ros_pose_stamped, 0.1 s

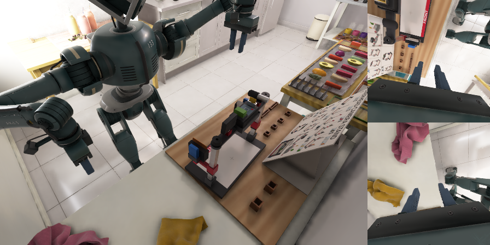R 350 -370 1017, 0 0 -100, -100 0 0, 48. L 379 285 1186, 2 0 -100, -100 -7 -2, 29. Base. Camera 803 -380 1544, -52 47 -71, 67 74 0
right_pose: {position: {x: 0.3498, y: -0.3699, z: 1.0172}, orientation: {x: 0.707, y: -0.707, z: 0.000, w: 0.001}}
right_gripper: {position: 0.0483}
left_pose: {position: {x: 0.3794, y: 0.2854, z: 1.1859}, orientation: {x: -0.733, y: 0.680, z: -0.005, w: 0.007}}
left_gripper: {position: 0.0293}
base: {forward: 0.0000, left: 0.0000, turn_left: 0.000}

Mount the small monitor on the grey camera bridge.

finished: true
